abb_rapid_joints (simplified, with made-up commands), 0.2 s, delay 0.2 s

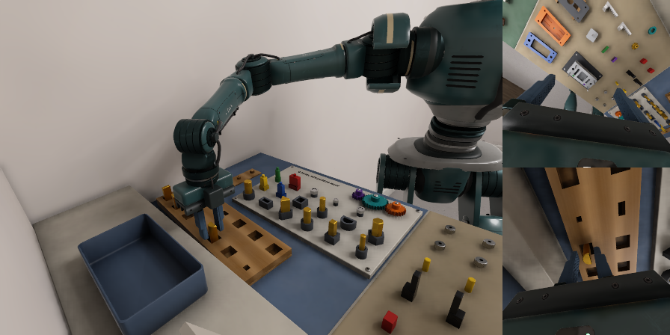R joints 74 76 -85 75 -91 79 -58, 436 -549 47, 0 0 -100, -84 54 0, 28. L joints 107 21 -90 74 -76 100 -126, 523 98 270, 0 0 -100, 0 -100 0, 110. Torso joints 410. Base. Camera 853 -295 420, -84 -31 -44, -30 95 -8
T_ROB_R: MoveAbsJ [74.3,75.9,-84.9,75.3,-91.4,79.4,-57.9], v10, fine, tool0;
T_ROB_R: g_MoveTo 28.2;
T_ROB_L: MoveAbsJ [106.9,21.4,-90.2,74.0,-76.4,100.0,-126.3], v10, fine, tool0;
T_ROB_L: g_MoveTo 110.0;
Set_torso [410.1];
Set_base [0.0,0.0,0.0];

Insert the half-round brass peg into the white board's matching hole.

T_ROB_R: g_MoveTo 6.1;
